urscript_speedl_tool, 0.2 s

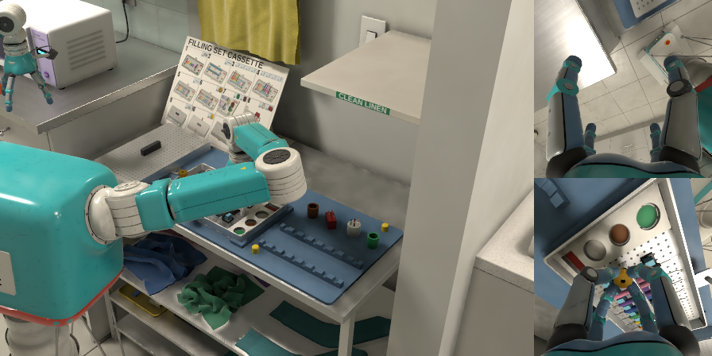R -65 978 1397, 1 100 1, -90 0 43, 19, tips 0 -16 123, 16 0 123, 0 16 123, -16 0 123. L -650 779 1601, 0 100 0, 94 0 -35, 126, tips 0 73 123, 73 0 123, 0 -73 123, -73 0 123. Base. Camera 1789, 0 55 84, 100 0 0

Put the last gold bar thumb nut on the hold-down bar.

speedl(in_tool([-0.001, -0.003, -0.003, 0.00, 0.02, 1.89]), a=5) # right
rq_move(247) # right
set_thumb([0.000, 0.000, 0.000]) # right
set_index([0.000, 0.000, 0.000]) # right
set_middle([0.000, 0.000, 0.000]) # right
set_ring([0.000, 0.000, 0.000]) # right
speedl(in_tool([0.000, 0.000, 0.000, 0.00, 0.00, 0.00]), a=5) # left
rq_move(0) # left
set_thumb([0.000, 0.000, 0.000]) # left
set_index([0.000, 0.000, 0.000]) # left
set_middle([0.000, 0.000, 0.000]) # left
set_ring([0.000, 0.000, 0.000]) # left
set_base([0.000, 0.000, 0.00])
